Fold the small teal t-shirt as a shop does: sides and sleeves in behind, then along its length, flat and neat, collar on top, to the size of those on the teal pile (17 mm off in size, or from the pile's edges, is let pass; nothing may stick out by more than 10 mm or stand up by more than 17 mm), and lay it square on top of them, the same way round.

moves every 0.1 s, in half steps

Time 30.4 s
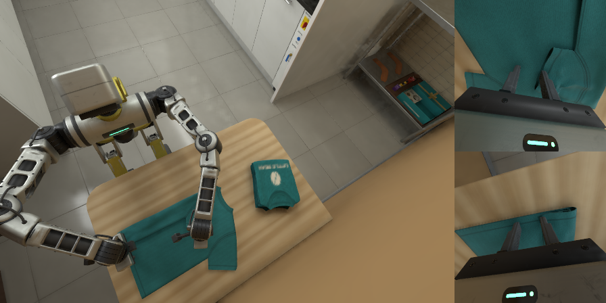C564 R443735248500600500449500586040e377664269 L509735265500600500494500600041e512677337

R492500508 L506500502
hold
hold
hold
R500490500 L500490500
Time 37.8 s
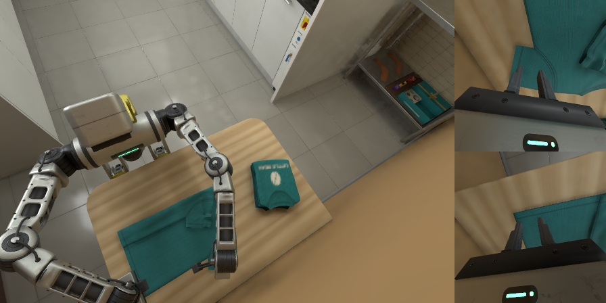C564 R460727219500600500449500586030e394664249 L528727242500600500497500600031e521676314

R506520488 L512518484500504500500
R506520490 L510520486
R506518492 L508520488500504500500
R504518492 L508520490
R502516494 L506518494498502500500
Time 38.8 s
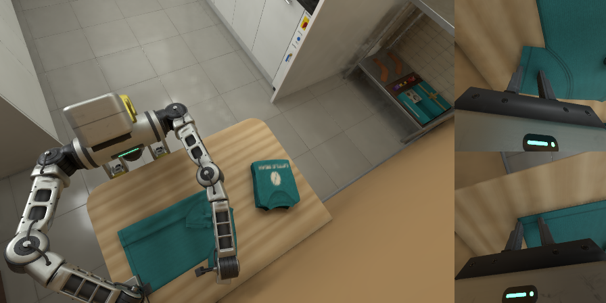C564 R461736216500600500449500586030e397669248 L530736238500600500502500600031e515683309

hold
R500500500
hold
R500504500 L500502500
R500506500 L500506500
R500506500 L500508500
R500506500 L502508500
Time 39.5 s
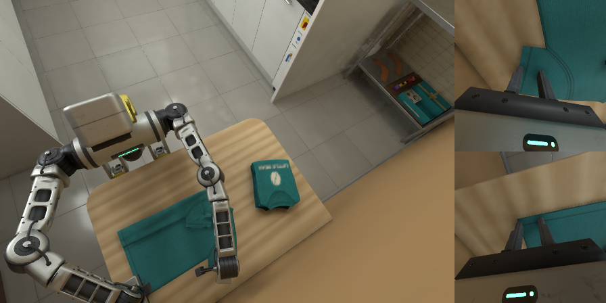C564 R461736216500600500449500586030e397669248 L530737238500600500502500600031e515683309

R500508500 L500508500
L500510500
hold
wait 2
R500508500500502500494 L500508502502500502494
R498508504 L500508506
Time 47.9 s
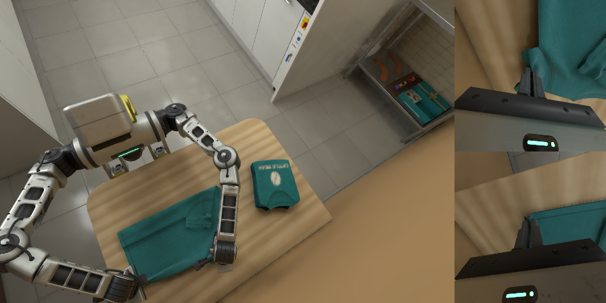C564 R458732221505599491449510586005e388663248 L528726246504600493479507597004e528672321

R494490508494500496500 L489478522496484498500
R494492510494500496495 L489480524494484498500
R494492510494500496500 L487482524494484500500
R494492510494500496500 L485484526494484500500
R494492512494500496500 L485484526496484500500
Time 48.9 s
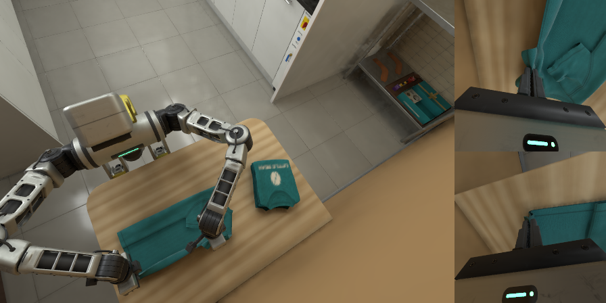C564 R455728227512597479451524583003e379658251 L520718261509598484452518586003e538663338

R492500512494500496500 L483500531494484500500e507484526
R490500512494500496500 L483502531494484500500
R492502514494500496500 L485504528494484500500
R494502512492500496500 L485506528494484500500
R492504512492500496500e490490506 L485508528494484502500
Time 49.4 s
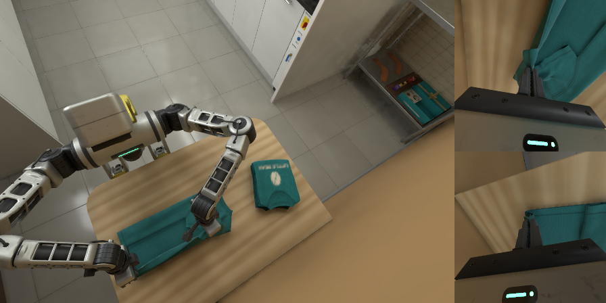C564 R453728231516595473452532582003e375657252 L515718269512597480439524576003e540660345

R492504512494500496500e490490506 L485510526494484502500
R494504510494500496500 L487512524494484500500
R494506510494500496500 L487514524494486500500
R494508510494500496500e488510496 L489516522494486502500
R494508508494500496500e486516494 L491518520492484502500
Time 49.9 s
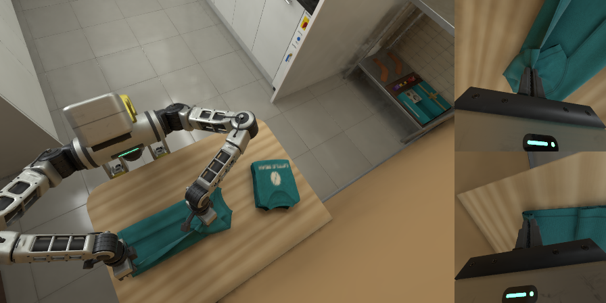C564 R451729234519592467453538579003e372656253 L512722276514596476429527565003e542660350

R494510508494500496500e488514494 L491520518492484500500
R496508508492500496500 L490520516494484500500
R496510504492500496500 L492522512494484502500
R498510504494500496500 L496524510492486502500
R498510504494500496500 L496524508492486502500
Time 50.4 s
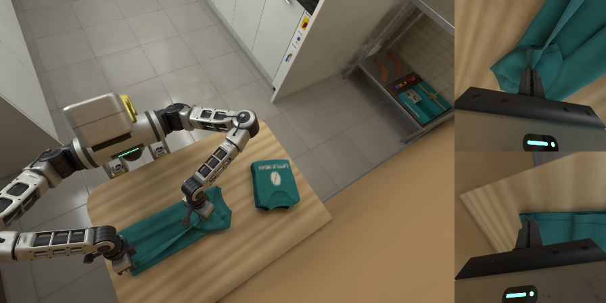C564 R450732236522589461454545577003e370658252 L510728280517594471420530551003e543661352

R498510502494500496500 L498524506492484502500
R498510502494500496500 L498522504492486502500
R500506500 L500514502496492500500
R500504500
hold
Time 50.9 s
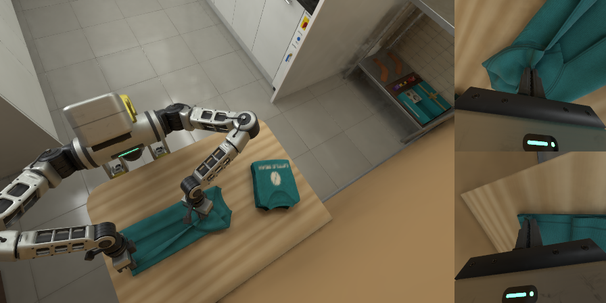C564 R450734236525587458456549575003e370659251 L509732281519593468415531542003e544663352

hold
R500500498 L496500500
R502500496 L492500502
R504500494 L490500502
R504502494 L490500502
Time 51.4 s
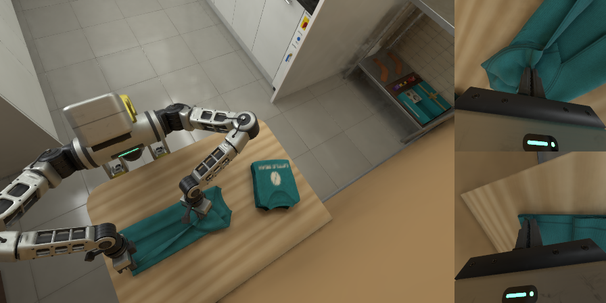C564 R450734236524587458456549575003e370659251 L508732281519593468415531542003e544663351

R504502494 L490500502
R504500494 L488500500
R504500494 L490500500
L492500502
R502500498
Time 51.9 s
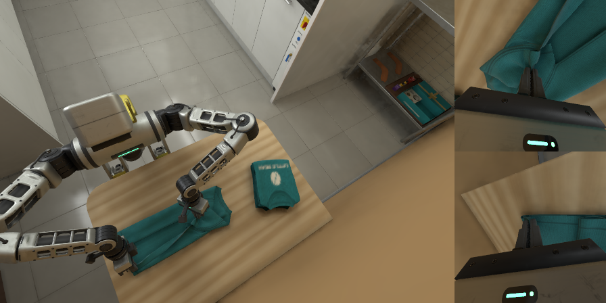C564 R451734234524587458456549575003e370659251 L505732282519593468415531542003e543662350

L498500500
hold
hold
hold
R498496502498500498510 L498498500498500500510
R498490502498500498521 L496496500498500500521
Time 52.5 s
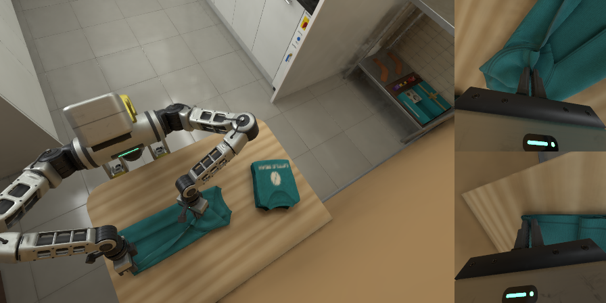C564 R451734234525587457456549575013e370659251 L505732282519593468415532542013e543662349

R498490502504500502500 L496494502502498502500
R498494502510500506511 L498496504508500506511
R498496502516500510500 L500498504512500508500
R498498502520500513500 L500502504516500510500e498498496
R500502500524500515500 L500504504518500511500
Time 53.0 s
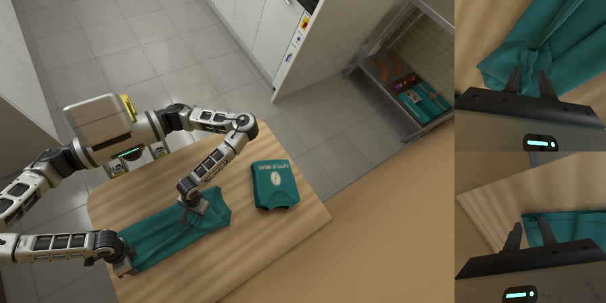C564 R450732235519593467453538580035e371659251 L504731283514596476413523544035e543662349

R500504498529500517500 L502504504520500511500
R502504500531500517500 L502504506522500513500
R500506500529500517500 L502504504522500513500
R500504500526500515500 L502504504518500511500
R500504500522500513500e528506495 L502504504516500510500
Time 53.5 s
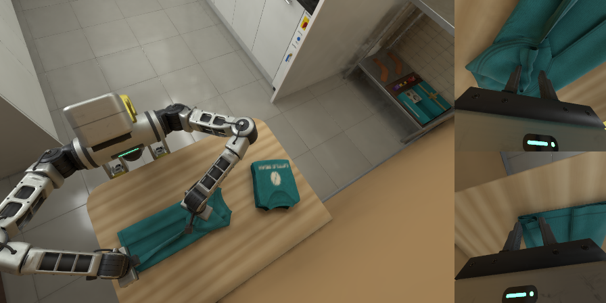C564 R450733235504600494449507586035e379662249 L505732284502600495412504547035e542664346

R498502506512500508500 L496502506510500506500
R494502512 L488502508
R490502516 L484500508
R490500516 L486500506
R492500514 L486500506
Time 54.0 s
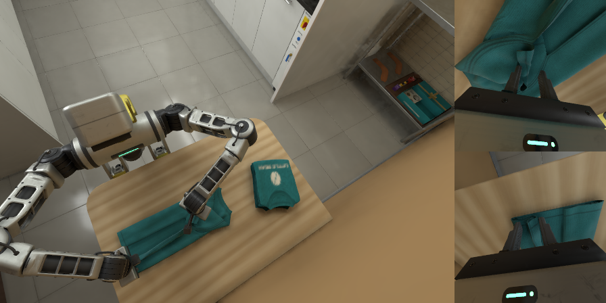C564 R449734237500600499449501586035e379662249 L503733286500600500412500547035e542664345

R492500514 L486500506
R492500514 L486500508
R492500516 L486500508
R492500516 L486500508
R490500514 L486500506
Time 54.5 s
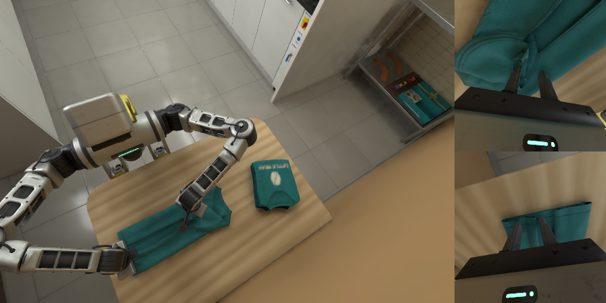C564 R447734242500600499449501586035e377661249 L498733288500600500412500547035e541664344

R490500514 L486500506
R492500514 L484500508
R492502516 L484500508
R492500514 L486500506
R496500508
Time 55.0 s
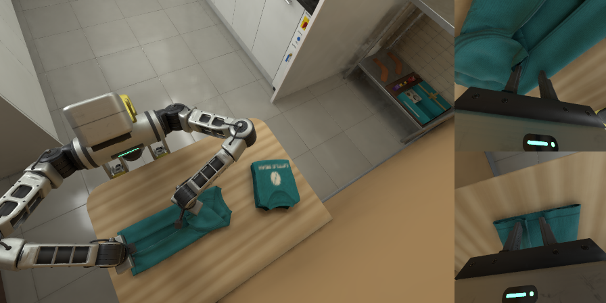C564 R444734246500600499449501586035e374661250 L494733290500600500412500547035e541663343

hold
L500500500
hold
R498498502
R500490502 L498490502
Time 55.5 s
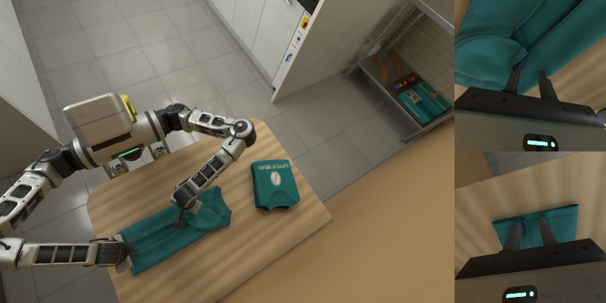C564 R444733247500600499449501586035e374661250 L494733290500600500412500547035e541663343

R500480500 L496480502
R500474500 L498472502e494482508
R500470500500502500500 L504470502500502500500
R496478504500508500500e496484508 L514478498500506500500
R492488508502516500500 L526488495500512500500
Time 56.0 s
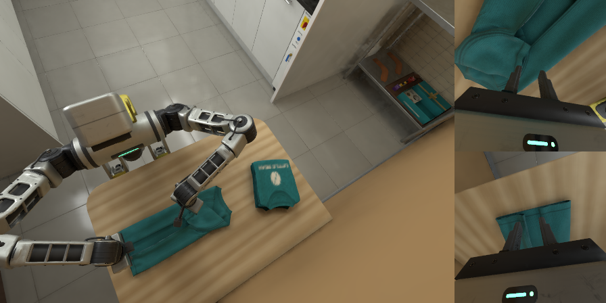C564 R444727247500600499453501588035e373658251 L496726290500600500413500550035e540660346

R490494510502522500500 L536490493500518500500
R488494514500526500500 L542488491500520500500
R488492516500530500500 L546486491502522500500
R486490516500532500500 L548486491500524500500
R484490516500532500500 L550486491500524500500
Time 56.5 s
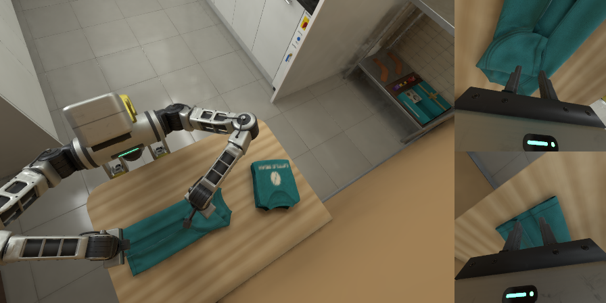C564 R440725251500600500479500598035e370655253 L508722288499600500425500567035e543663350

R486490516502532500500 L550484491500524498500
R486492514502530500500 L546486491500524498500
R488492514500528502500e490486512 L542488491500522500500
R490492512500524500500e492486512 L536490493500518500500
R492494510500518500500 L530490495500514500500
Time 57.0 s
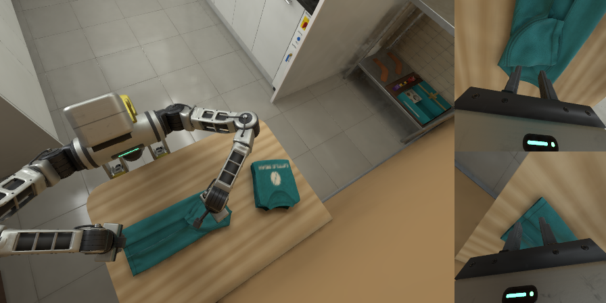C564 R437723255501600500503500600035e366653256 L519719285500600500439500579035e545665353

R494496506502510500500 L516494496
L506500498
hold
hold
L500504494500500500497
L500508486500502500495
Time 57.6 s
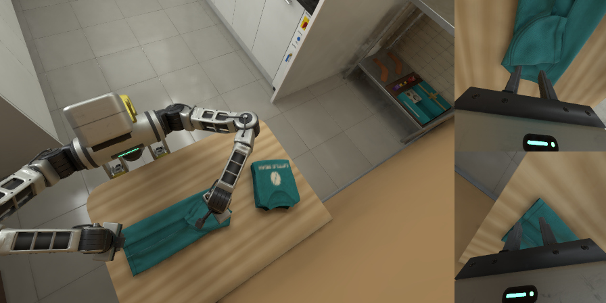C564 R437722256501600501508499600035e366652256 L521719284500600500442500581032e545665352

L501512478
L501512476500500498497
L499514476
L499514476
L501512478
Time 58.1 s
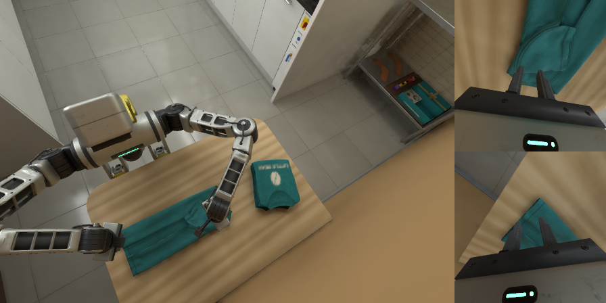C564 R437722256501600501508499600035e366652256 L521722278501600500442500582027e543666346

L501510482
L502510494
L504510504500500500497
L506510508
L504512510e504498512
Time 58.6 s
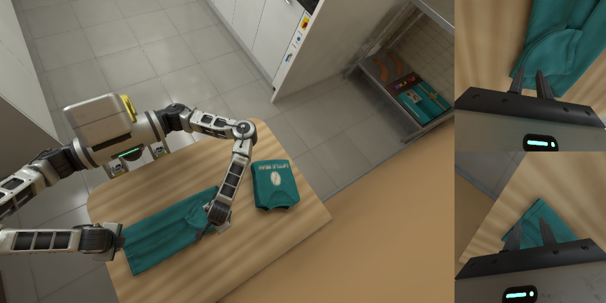C564 R437722256501600501508499600035e366652256 L522725277500600500442500582024e543668345

L504512510
L504510508
L504512508
L506512508
L506512510
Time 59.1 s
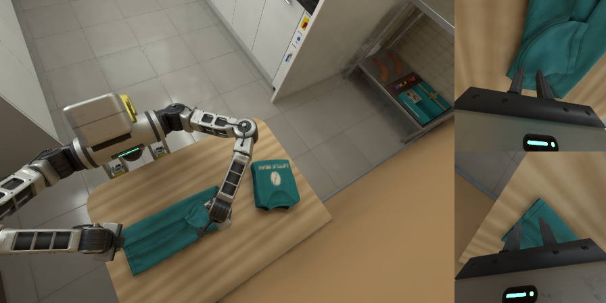C564 R437722256501600501508499600035e366652256 L523728279501600500442500582024e545668348

L504512510
L504512508
L504512508
L504512510
L504510510
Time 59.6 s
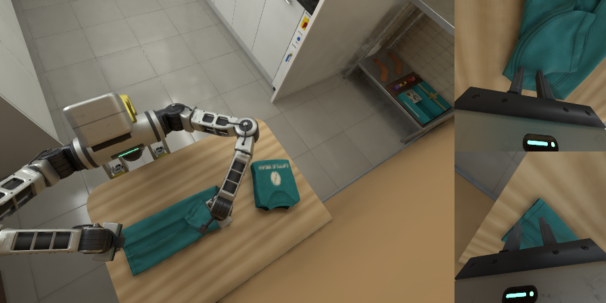C564 R437722256501600501508499600035e366652256 L524732282501600500442500582024e546670350

L504510508
L504510506
L504506504
L502502502
hold
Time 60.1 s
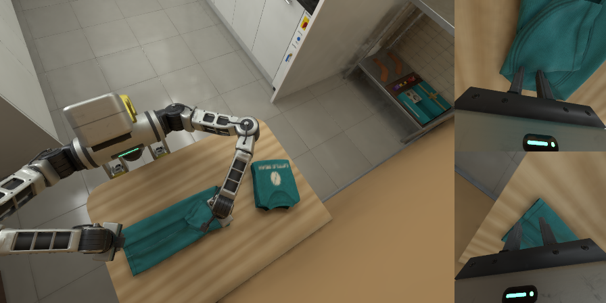C564 R437722256501600501508499600035e366652256 L525734283500600500442500582024e547671351

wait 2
L500502500
L500506500
L500508500
L500506502
L500504506500498500500
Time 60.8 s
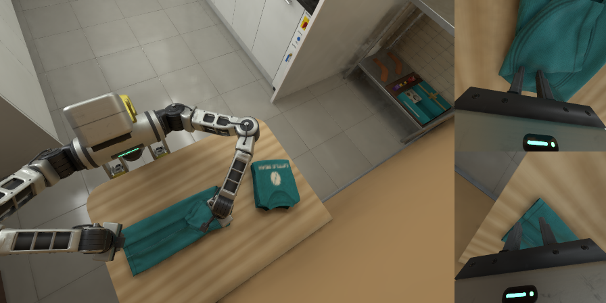C564 R437722256501600501508499600035e366652256 L525735283500600500442500582024e547672351

L500502510500494500500
L500500510500494500500
L502500510500494500500
L502500510500494500500
L500500510500494500500
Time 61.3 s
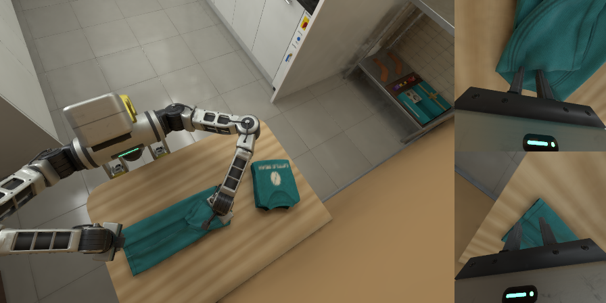C564 R437722256501600501508499600035e366652256 L526735286500600500438500578024e548672354

L500500512500494500500
L500500512500494500500
L500500510500494500500
L500500510500494500500
L500500510500494502500
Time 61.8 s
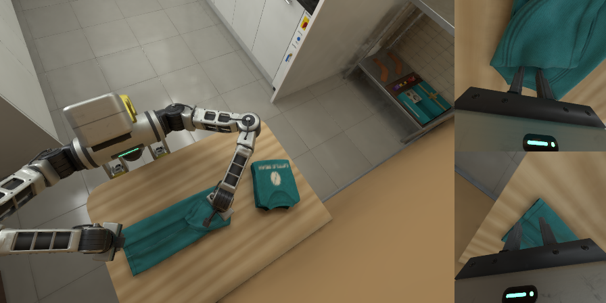C564 R437722256501600501508499600035e366652256 L526735289500600500434500575024e549672357

L500500510500494502500
L500500510500494500500
L502500510500494500500
L502500506
hold
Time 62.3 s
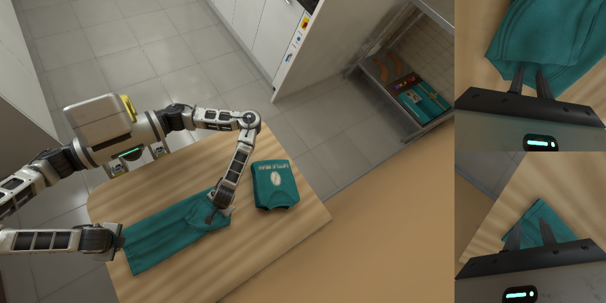C564 R437722256501600501508499600035e366652256 L526735291500600500430500571024e549672359

hold
L502488500500490504500
L504476500500480510500
L506470498498476514500
L504474498498474514500
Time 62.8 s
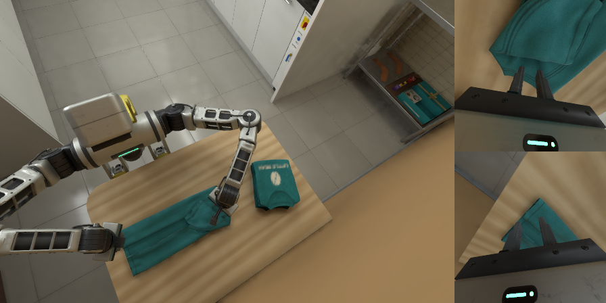C564 R437722256501600501508499600035e366652256 L527731291493600499422495562024e550672361

L502484498500474514500
L502496496500474514500e500498508
L502500496498472514500
L500500496498472514500
R500500500 L500500496500472514500
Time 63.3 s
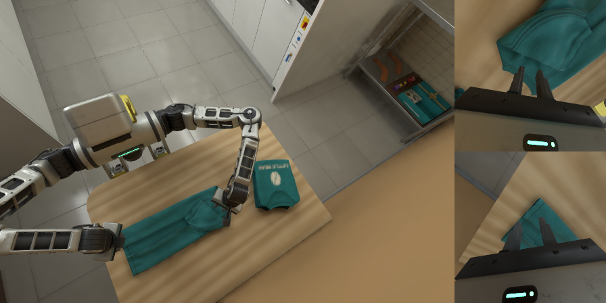C564 R437722256501600501508499600035e366652256 L527729290481598495410484540024e550673364

L500500494498472516500
L500500494498472516500
L500500496500472514500
L502500494498472514500
L502500494498474514503
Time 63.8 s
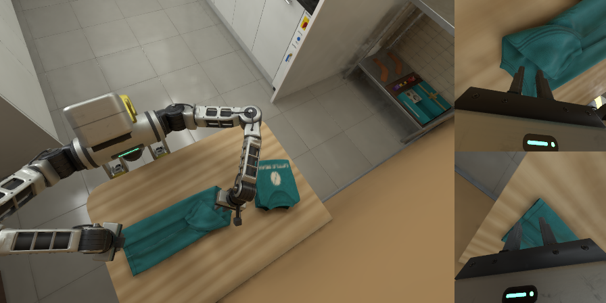C564 R437722256501600501508499600035e366652256 L527729289470595489405472517024e551675368

L502500496498474514500
L500500496500472514500
L500500494500472516500
L502500494498472516500
L504500494498472514500
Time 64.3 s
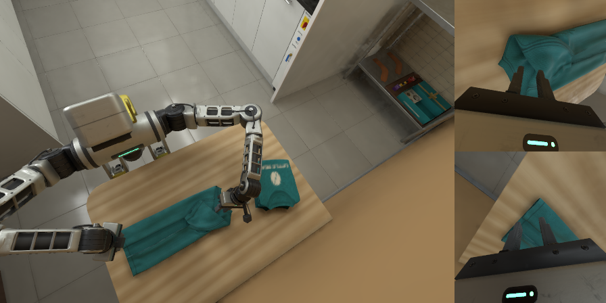C564 R437722256501600501508499600035e366652256 L528729287460589477410457490027e552678372

L502500494498472514500
L502500494500472514500
L502498496500474514500
L502498494498474514500e499498518
L504500494498472514503
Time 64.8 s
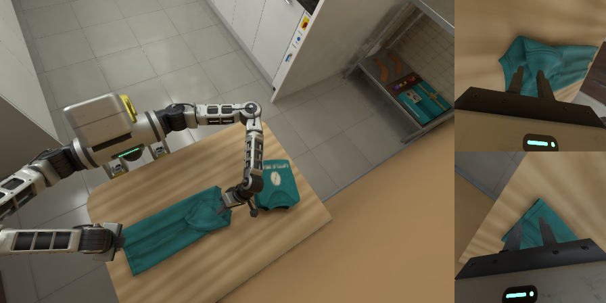C564 R437722256501600501508499600035e366652256 L528729286456583466422446468027e552680376

L504498494498472516500
L504500494498472516500
L504500494500472514500
L504500494500472514500
L504498494498472514500
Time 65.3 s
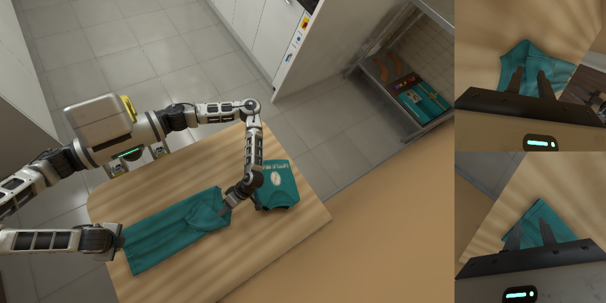C564 R437722256501600501508499600035e365653256 L529728284456576453442436450030e552682382

L504500496498476514500
L502506498500486508500
L500512498500494502500
L500514500
L500512500
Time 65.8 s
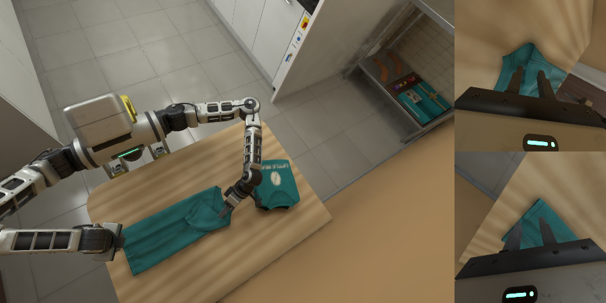C564 R437722256501600501508499600035e365653256 L530730283457573447453432444030e552683384

L500508500
hold
hold
hold
L500500498510500494500
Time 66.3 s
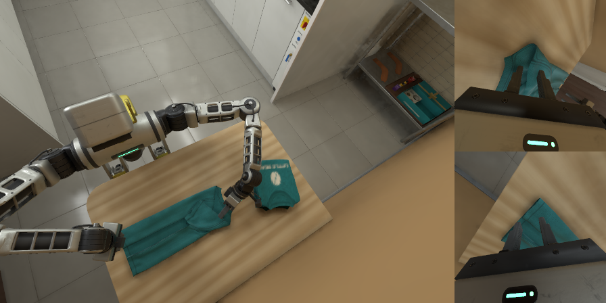C564 R437722256501600501508499600035e365653256 L530731283457573447453432444030e552684384

L498500498518500487500
L496502496520500483500
L498502496522500483497
L498502496522500483500
L496504498522500483500
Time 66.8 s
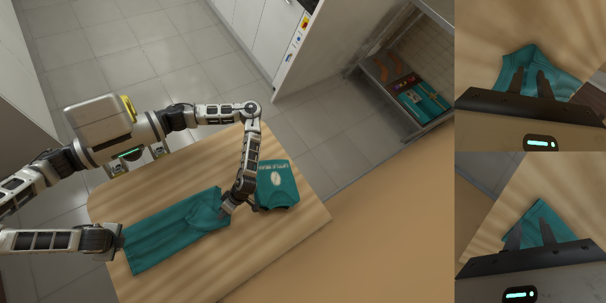C564 R437722256501600501508499600035e366653256 L529732282470588464444453432027e552677375

L496506498522500483500
L496504496520500483500
L496504498520500483500
L496506498522500483500
L498508498522500483500e485470450
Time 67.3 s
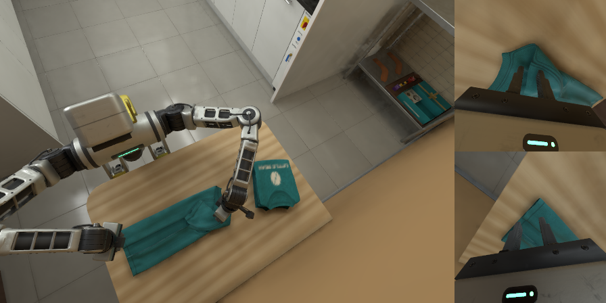C564 R437722256501600501508499600035e366653256 L528734282485597483438477425027e549670363

L496508498520502483500
L496506496520500483500
L498508498520500483500
L500506500512500490500
L500506500
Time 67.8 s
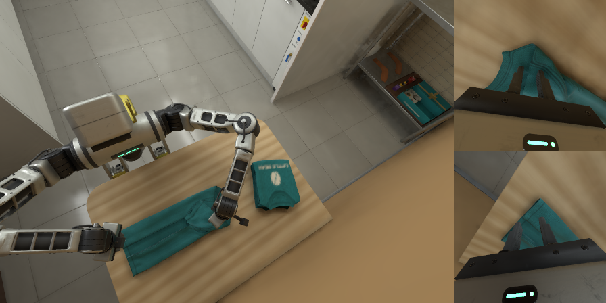C564 R436722256501600501508499600035e366652256 L527735281497600497437496423027e545665351

L500504500
hold
L500502500
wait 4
L500502500
L500504500500500500495
L498502498
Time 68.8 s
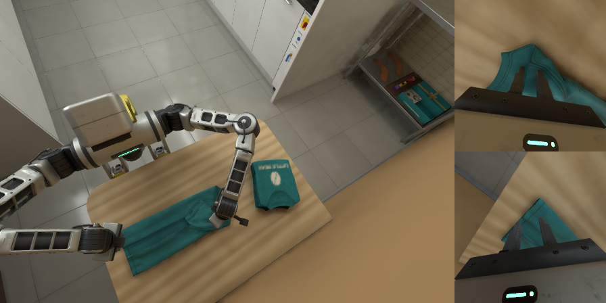C564 R437722256501600501508499600035e366652256 L527736281497600497437496423023e545665351

L496502498502500500495
L496502496
L498502496500500500496
L498502496
L498502498500500500496
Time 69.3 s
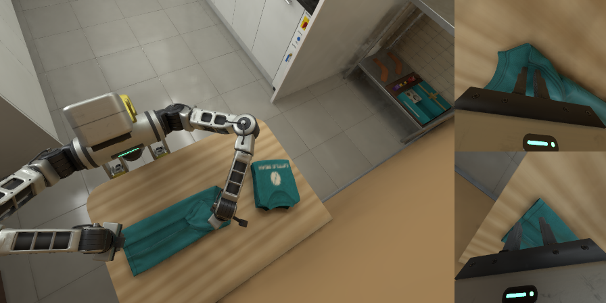C564 R437722256501600501508499600035e366652256 L527736280497600497437496423011e544665350

L496502496
L496502496500500500497
L496502496
L498502496500500500495
L498502496
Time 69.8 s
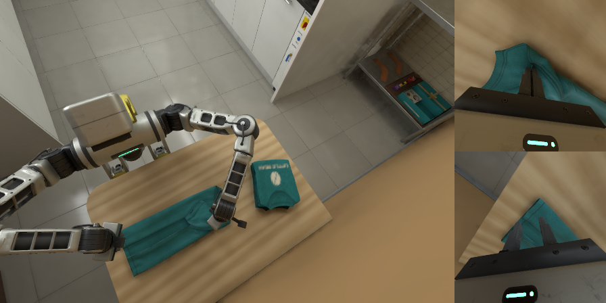C564 R437722256501600501508499600035e366652256 L526736279497600497437496423002e544665349

L498502496
L498502498
hold
hold
L500498500
L500494502
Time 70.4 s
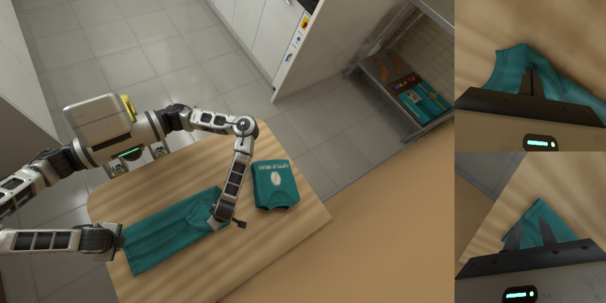C564 R437722256501600501508499600035e366652256 L526736279497600498437496423002e544665349

L500492504
L500490504
L500494504
L500498506500498500500
L502500508500496500500
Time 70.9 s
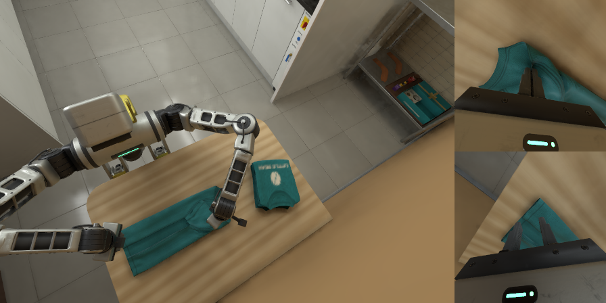C564 R437722256501600501508499600035e366652256 L526734281497600497437496422002e544664350

L502500510500494500500
L502500512500494498500
L502500514500494498500
L502500514500494500500
L502500514500494500500
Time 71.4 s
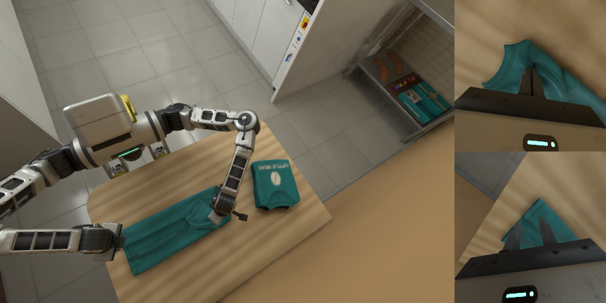C564 R437722256501600501508499600035e366652256 L526734284498600497442496419002e545664354

L502500514500494500500
L502500514502494500500
L502500512502494500500
L500500512500494500500
L500500510
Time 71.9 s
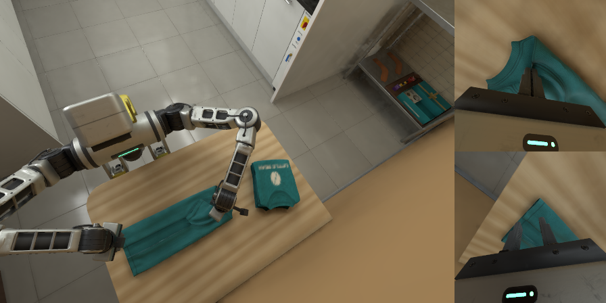C564 R437722256501600501508499600035e366652256 L527734287498600497446497416002e546664357

L502500508500496500500
hold
L500500502
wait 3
L502500498
L504500496500502500500
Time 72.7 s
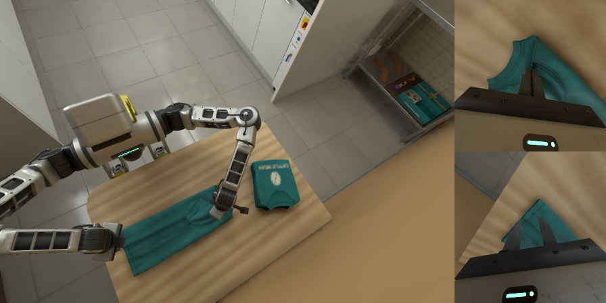C564 R437722256501600501508499600035e366652256 L527734288498600497448496415002e546664358

L504500494
L504500492500502500500
L506500492500504500500
L506500492
L506498492500502498500
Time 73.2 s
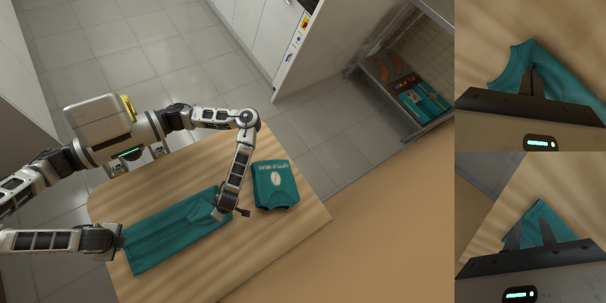C564 R437722256501600501508499600035e366652256 L528734286498600497445496416002e546665356

L504498492500504498500
L504500494
L504500496
hold
hold
